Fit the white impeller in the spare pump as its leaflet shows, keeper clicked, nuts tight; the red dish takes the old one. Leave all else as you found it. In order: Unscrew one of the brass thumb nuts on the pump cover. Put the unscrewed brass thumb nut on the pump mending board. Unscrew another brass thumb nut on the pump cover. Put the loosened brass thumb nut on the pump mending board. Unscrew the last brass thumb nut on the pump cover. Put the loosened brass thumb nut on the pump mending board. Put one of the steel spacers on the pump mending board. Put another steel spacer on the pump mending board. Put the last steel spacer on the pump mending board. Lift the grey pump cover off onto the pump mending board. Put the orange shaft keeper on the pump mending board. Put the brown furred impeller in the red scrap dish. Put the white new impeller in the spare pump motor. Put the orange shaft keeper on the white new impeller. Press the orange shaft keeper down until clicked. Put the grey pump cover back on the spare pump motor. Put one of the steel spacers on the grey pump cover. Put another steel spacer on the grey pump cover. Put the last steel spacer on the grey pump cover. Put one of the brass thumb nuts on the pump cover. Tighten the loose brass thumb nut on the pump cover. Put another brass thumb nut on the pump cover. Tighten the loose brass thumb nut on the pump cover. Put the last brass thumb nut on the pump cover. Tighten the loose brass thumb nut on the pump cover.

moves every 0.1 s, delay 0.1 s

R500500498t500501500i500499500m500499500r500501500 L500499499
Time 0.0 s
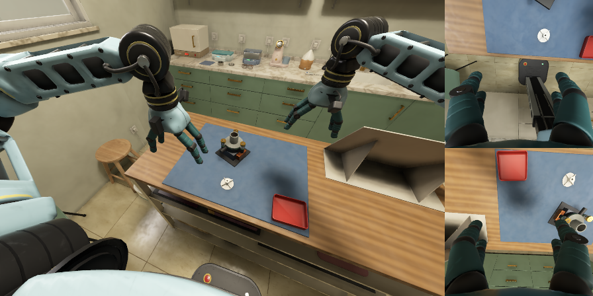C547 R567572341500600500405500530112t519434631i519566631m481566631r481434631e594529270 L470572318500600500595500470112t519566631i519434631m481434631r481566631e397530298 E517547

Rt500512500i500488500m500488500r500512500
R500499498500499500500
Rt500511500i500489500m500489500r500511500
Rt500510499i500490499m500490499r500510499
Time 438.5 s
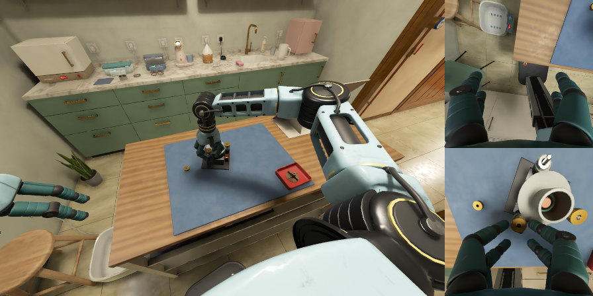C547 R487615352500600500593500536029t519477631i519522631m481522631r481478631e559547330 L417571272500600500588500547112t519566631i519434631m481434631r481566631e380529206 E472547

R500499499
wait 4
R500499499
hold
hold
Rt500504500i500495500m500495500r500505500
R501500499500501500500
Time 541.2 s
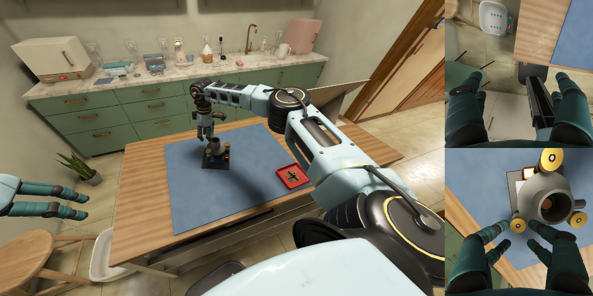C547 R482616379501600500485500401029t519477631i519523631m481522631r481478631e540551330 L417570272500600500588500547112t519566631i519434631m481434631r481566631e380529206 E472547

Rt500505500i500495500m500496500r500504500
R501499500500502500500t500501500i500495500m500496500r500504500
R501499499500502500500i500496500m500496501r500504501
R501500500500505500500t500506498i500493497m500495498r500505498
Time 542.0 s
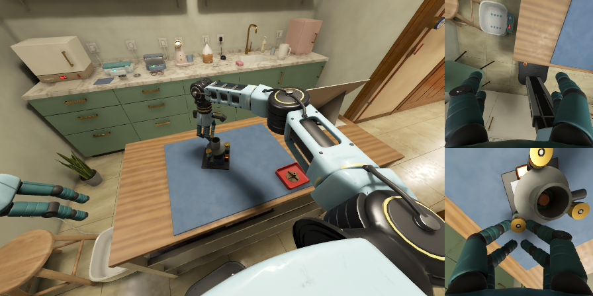C547 R482616381500600500456500410018t519483631i519517631m481506627r481494627e539551330 L417570272500600500588500547112t519566631i519434631m481434631r481566631e380529206 E472547

R508499505500562500500i500480492m500493497
R510499504500562500500e500498500
R510499503500562500500e502497500
R511499501500562500500e505495500
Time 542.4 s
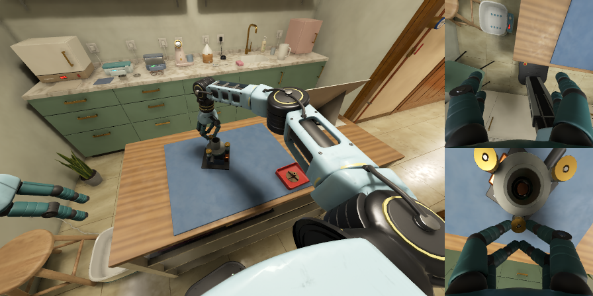C547 R485616383500600499408500461018t518483630i519517631m481506627r481494627e540550330 L417570272500600500588500547112t519566631i519434631m481434631r481566631e380529206 E472547

R511499499500562500500
R511499498500559500500
R508499498500542500500
R505499498500523500500
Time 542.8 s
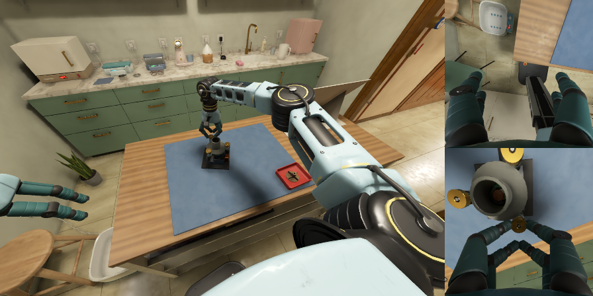C547 R488615383500600500404500529018t518483630i519517631m481506627r481494627e543549331 L417570272500600500588500547112t519566631i519434631m481434631r481566631e380529206 E472547

hold
hold
hold
hold
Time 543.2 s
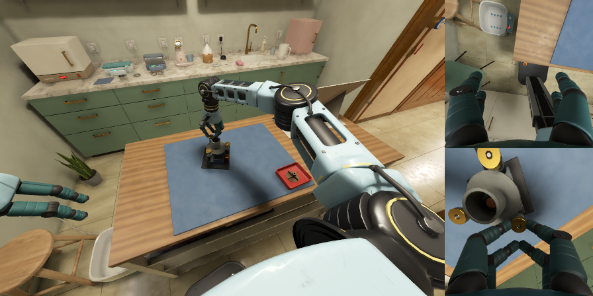C547 R489615383500600500409500541018t518483630i519517631m481506627r481494627e544549331 L417570272500600500588500547112t519566631i519434631m481434631r481566631e380529206 E472547

R501499499500499500500t500506498i500489496m500496498r500503498
R501499499500495500500t500499500i500499500m500501500r500501500
R498499499500478500500t500498500i500502500m500502500r500498500
R495499500500460500500t500496500i500504500m500504500r500496500
R492500499500445500500t500496500i500504500m500504500r500495500
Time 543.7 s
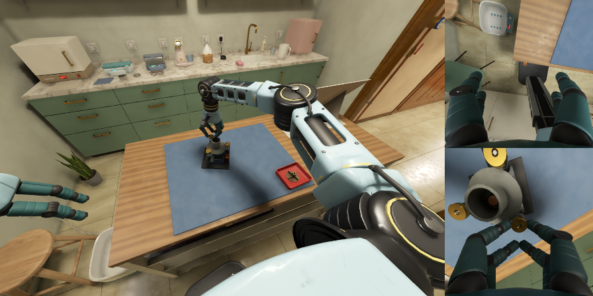C547 R488615383500600500402500522023t518481631i519520631m481508627r481492627e542549331 L417570272500600500588500547112t519566631i519434631m481434631r481566631e380529206 E472547

R491500498500439500500t500497500
R491499496500438500500t500499500
R491499495501437500500m500506502r500493502
R492499493501437500500m500508503r500491503
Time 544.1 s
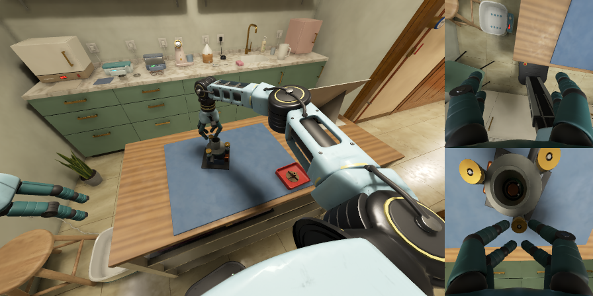C547 R484615383500600499412500453028t518478631i519523631m481512627r481488627e540550330 L417570272500600500588500547112t519566631i519434631m481434631r481566631e380529206 E472547

R494500492501437500500t500499500m500509503r500491503
R495500491500437500500m500507502r500493502
R497499491500441500500
R498499493500458500500m500503501
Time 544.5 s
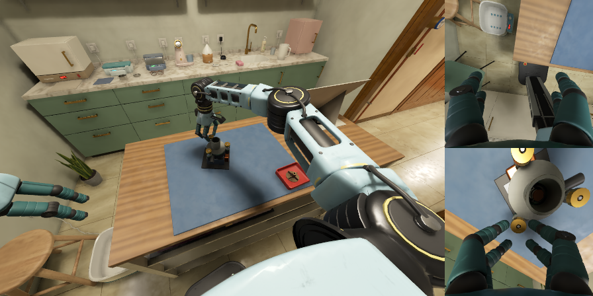C547 R482615380500600500465500406029t518477631i519523631m481521630r481479630e540551330 L417570272500600500588500547112t519566631i519434631m481434631r481566631e380529206 E472547

R500499495500477500500r500499501
Rr500499501
hold
hold
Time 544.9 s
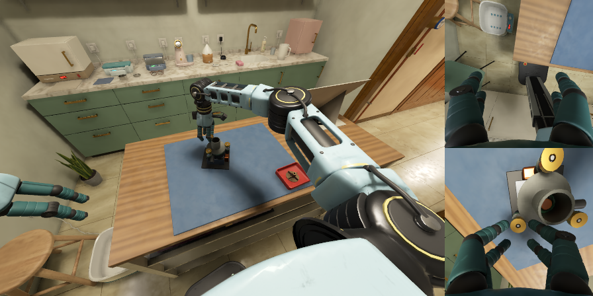C547 R482615379501600500485500401029t518477631i519523631m481522631r481477631e540551330 L417570272500600500588500547112t519566631i519434631m481434631r481566631e380529206 E472547

hold
R501499499500501500500t500504500i500494499m500496500r500505500
R501499499500502500500i500494500
Rt500504500m500496500r500505500
R501499499500502500500t500499500i500495500m500496500r500505500
R501499499500502500500t500499500i500499500m500496500
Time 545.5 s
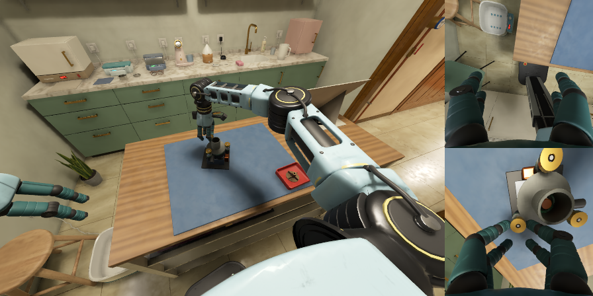C547 R482615380501600500483500401022t518480631i519518632m481518631r481482631e540551330 L417570272500600500588500547112t519566631i519434631m481434631r481566631e380529206 E472547

R501500500500506500500t500505499i500492497m500494498r500506498
R502500503500522500500t500510497i500485494m500488495r500512495
R504500505500540500500t500514495i500479491m500484493r500517492
R505499507500554500500
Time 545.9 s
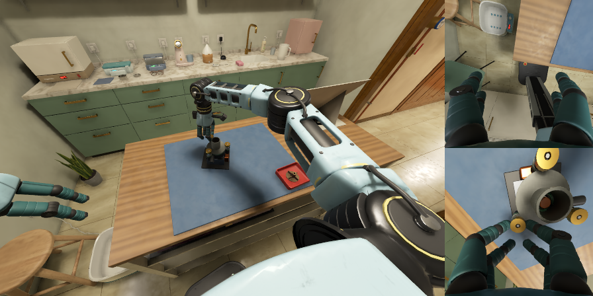C547 R482615380501600500470500405019t518482631i519516631m481510628r481490629e539551330 L417570272500600500588500547112t519566631i519434631m481434631r481566631e380529206 E472547

R507499507501560500500t500513495i500479491m500491496
R508499506501561500500t500512496
R510499505500562500500
R511499503500562500500e502496500
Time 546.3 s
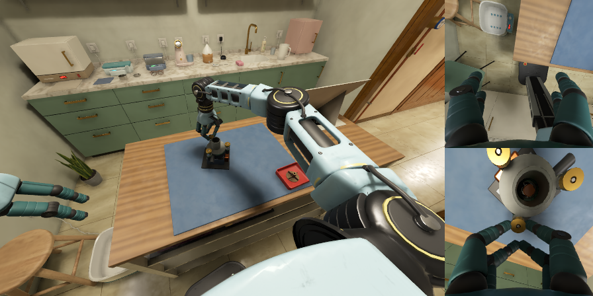C547 R484615383501600500417500445018t518482630i519516631m481506627r481494627e540551330 L417570272500600500588500547112t519566631i519434631m481434631r481566631e380529206 E472547

R511499501500562500500
R512499499500562500500
R511499498500558500500
R509499498500542500500
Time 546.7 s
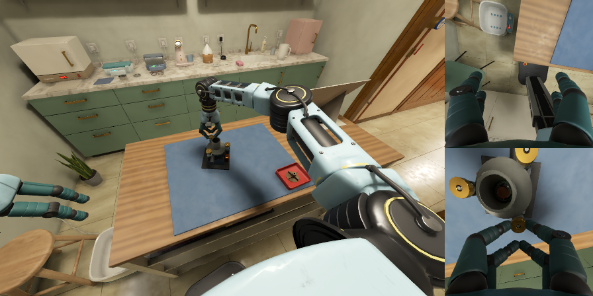C547 R487616383500600500401500513018t518482630i519516631m481506627r481494627e543549330 L417571272500600500588500547112t519566631i519434631m481434631r481566631e380529206 E472547

hold
R503499498500508500500
hold
hold
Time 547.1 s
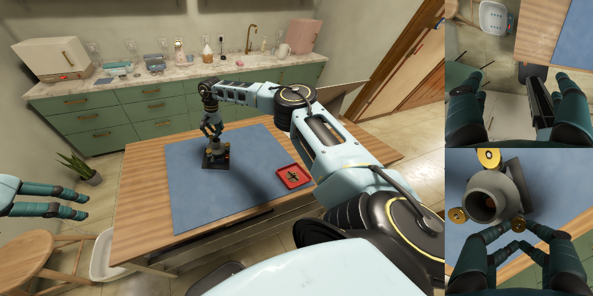C547 R489616383500600500409500541018t518483630i519516631m481506627r481494627e544549331 L417570272500600500588500547112t519566631i519434631m481434631r481566631e380529206 E472547

hold
Rt500506498i500489496m500496498r500504498
R501499499500495500500t500499500i500499500m500501500r500501500
R499499500500478500500t500498500i500502500m500502500r500498500
R495499500500459500500t500496500i500504500m500504500r500496500
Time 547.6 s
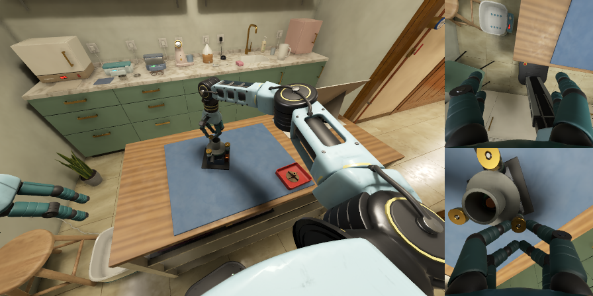C547 R488616383500600500408500539020t518482630i519518631m481507627r481494627e543549331 L417570272500600500588500547112t519566631i519434631m481434631r481566631e380529206 E472547

R492500499500444500500t500496500r500496500
R491500498500439500500t500498500m500503500
R491500496500437500500t500501500
R491499495500437500500t500501500i500501500m500507502r500492502
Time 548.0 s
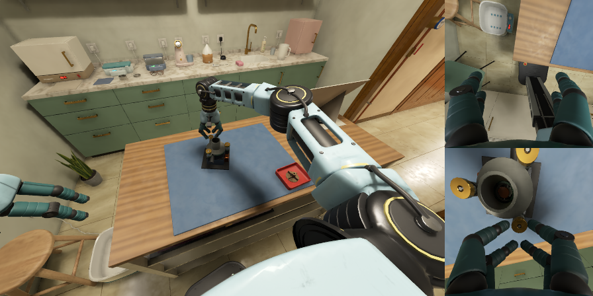C547 R486616383500600499402500479027t518478630i519521631m481511627r481490627e540551330 L417570272500600500588500547112t519566631i519434631m481434631r481566631e380529206 E472547

R492499493501437500500t500500501m500509503r500490503
R494499492501437500500t500499501m500509503r500490503
R495499491500437500500m500507502r500493502
R497499491500441500500t500499500
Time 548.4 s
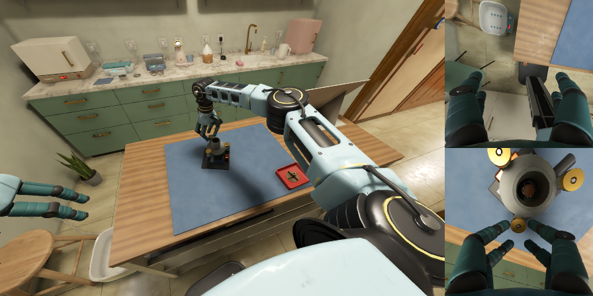C547 R483616382501600500442501419028t518478631i519522631m481519630r481481630e539551330 L417570272500600500588500547112t519566631i519434631m481434631r481566631e380529206 E472547

R498500492500458500500m500503501r500497501
R500500495500477500500
hold
hold
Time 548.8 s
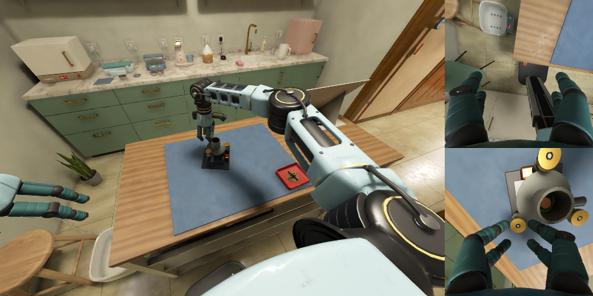C547 R482616380501600500484500401028t518478631i519522631m481522631r481478631e540551330 L417570272500600500588500547112t519566631i519434631m481434631r481566631e380529206 E472547

R501499499
hold
Rt500505500i500494500m500495500r500505500
R501499499500501500500
R501499499500502500500t500505500i500494500r500505500
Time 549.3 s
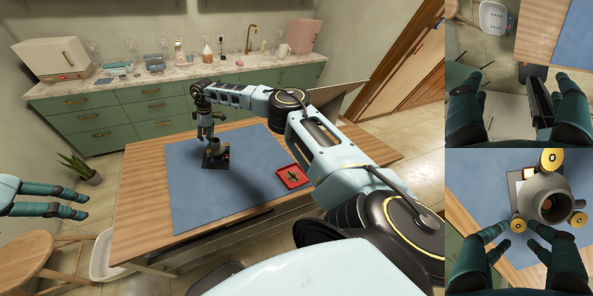C547 R482616380501600500484500401023t518480631i519519632m481520631r481481631e540551330 L417570272500600500588500547112t519566631i519434631m481434631r481566631e380529206 E472547

Rt500499500i500499500m500495500r500505500
R501499499500502500500t500503499i500495498m500497499r500503499
R501500499500502501500t500508497i500487495m500491497r500510496
R502500501500513501500t500514495i500481492m500485493r500515493
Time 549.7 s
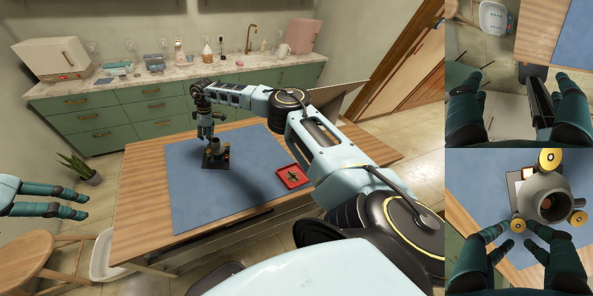C547 R482616380501600500482500402021t518480631i519518631m481515630r481486630e540551330 L417570272500600500588500547112t519566631i519434631m481434631r481566631e380529206 E472547

R503499504500531500500t500514495i500479491m500484493r500516493
R504499506500548500500t500514495
R506499507500558500500i500479491m500493497r500507497
R508499506500561500500
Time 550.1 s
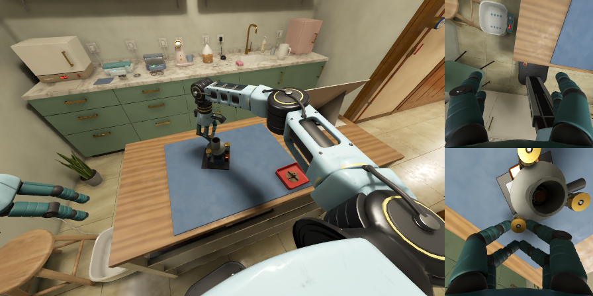C547 R483616382500600500441500419019t518482631i519517631m481506627r481494627e539551330 L417570272500600500588500547112t519566631i519434631m481434631r481566631e380529206 E472547

R509499505500562500500e499497499
R510499503500562500500
R511499502500562500500
R511499500500562500500
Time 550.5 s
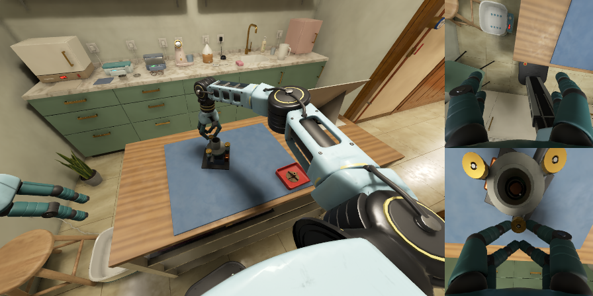C547 R486616383500600500403500478018t518482630i519517631m481506627r481494627e541550330 L417570272500600500588500547112t519566631i519434631m481434631r481566631e380529206 E472547

R511499499500562500500
R510499498500551500500
R507499498500532500500
R504499498
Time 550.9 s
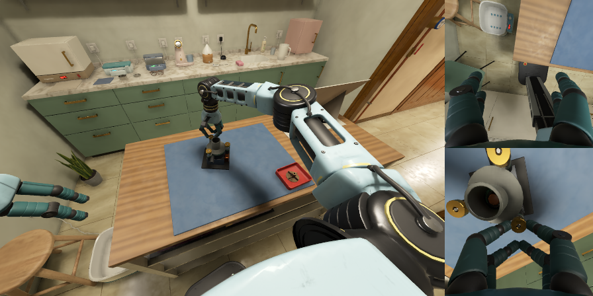C547 R488616383500600500407500537018t518483630i519517631m481506627r481494627e544549331 L417570272500600500588500547112t519566631i519434631m481434631r481566631e380529206 E472547

hold
hold
hold
Rt501509497i500484494m500495498r500505498
R501499499500495500500t500503499i500494498m500498499r500502499
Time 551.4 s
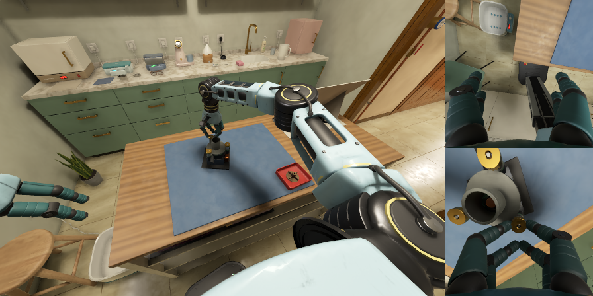C547 R489616383500600500409500540019t518483630i519517631m481507627r481494627e544549331 L417570272500600500588500547112t519566631i519434631m481434631r481566631e380529206 E472547

R498499499500478500500t500499500i500501500m500501500r500499500
R495499500500459500500t500497500i500503500m500503500r500497500
R492499499500445500500t500495500i500503500m500504500r500496500
R491499498500439500500
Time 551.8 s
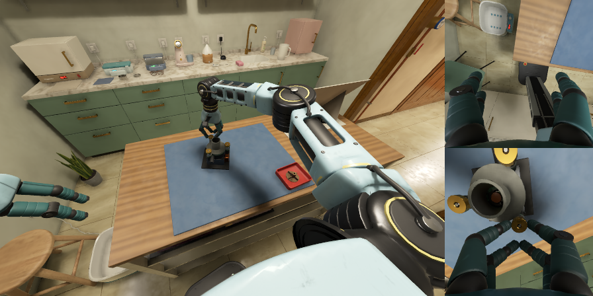C547 R487616383500600499400500505025t518480631i519521632m481509627r481492627e542550331 L417570272500600500588500547112t519566631i519434631m481434631r481566631e380529206 E472547

R491500496500438500500t500499500
R491500495501438500500m500507502r500492502
R492500493501437500500t500501500m500509503r500490503
R494499492501437500500t500500501m500509503r500490503
